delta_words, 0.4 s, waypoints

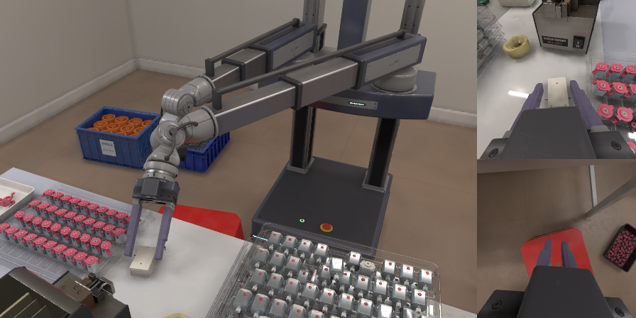R -201 657 834, -21 93 -30, -82 0 57, 17. L -184 573 550, -13 58 -80, -99 0 16, 48. Camera 1359, 0 55 83, 100 1 0

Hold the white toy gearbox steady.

R down 16 tipnear 1 L down 15 tipnear 1
